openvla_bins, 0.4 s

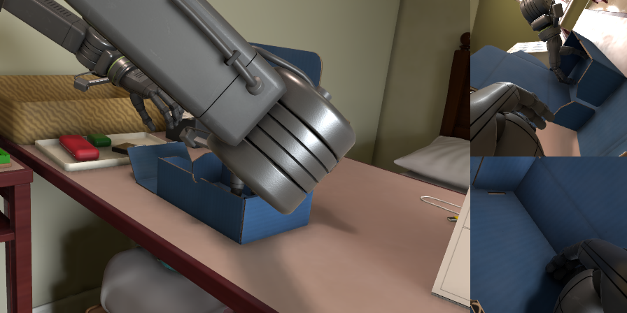R 18 90 835, -9 96 28, 48 -20 85, 66, tips 12 0 104, 18 78 105, 3 78 105, -11 79 102, -23 80 90. L -147 -64 989, 38 87 33, -74 7 67, 47, tips 13 -9 105, 18 -69 106, 3 -69 105, -11 -70 102, -23 -71 92. Base. Camera 1124, 10 -96 -27

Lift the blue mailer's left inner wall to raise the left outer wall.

128 128 128 128 128 129 212 129 128 129 128 128 128 128 128 129 128 128 128 128 128 128 118 141 143 118 130 115 148 128 128 128 128 128 128 128 128 128 128 128 128 128 128 128 128 128 128
